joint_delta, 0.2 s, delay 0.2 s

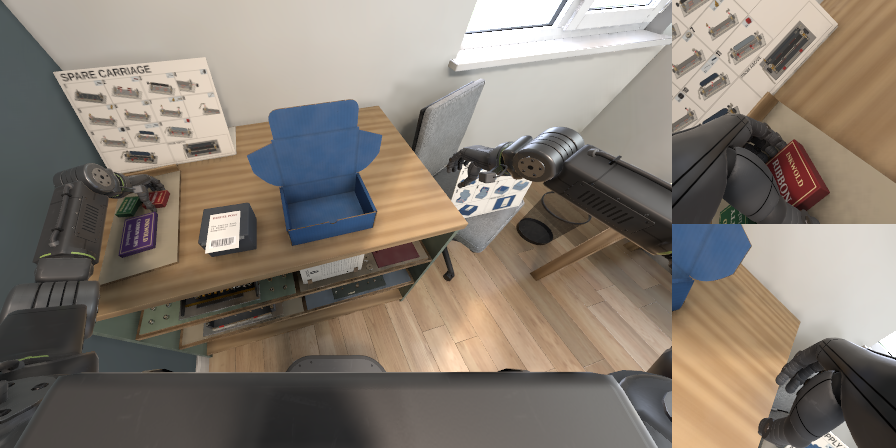R joints 60 72 -61 109 63 -49 25, 556 -309 943, 17 4 -98, 95 26 17, 36, tips 13 15 104, 18 63 105, 3 63 105, -11 63 102, -23 65 91. L joints 34 47 -6 59 49 -58 -11, 590 549 823, 5 1 -100, -99 -16 -5, 70, tips 13 3 104, 18 -78 105, 3 -80 105, -11 -81 102, -23 -81 89. Torso joints 679. Base. Head 0 54. Camera 126 0 1339, 58 0 -81, 0 -100 0

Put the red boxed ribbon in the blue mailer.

R500499500500500500500501t500500500i500500500m500500500r500500500l500500500 L500499500499500502499483t500491500i500509500m500508500r500506500l500506502 B500500500 E500499
